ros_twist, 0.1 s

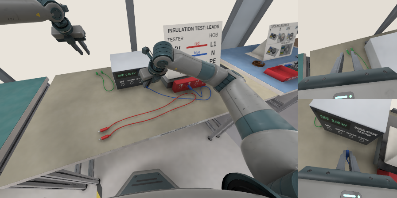R 603 -39 78, 45 21 -87, 41 -91 0, 13. L 816 330 199, 54 6 -84, 11 -99 0, 30. Base. Camera 136 -7 455, 68 -7 -73, -10 -99 0

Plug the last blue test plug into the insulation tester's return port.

right_twist: {linear: {x: 0.081, y: 0.054, z: -0.080}, angular: {x: 0.01, y: -0.03, z: -0.50}}
right_gripper: {position: 0.000}
left_twist: {linear: {x: 0.000, y: 0.000, z: 0.000}, angular: {x: 0.00, y: 0.00, z: 0.00}}
left_gripper: {position: 0.030}
cmd_vel: {linear: {x: 0.000, y: 0.000}, angular: {z: 0.00}}
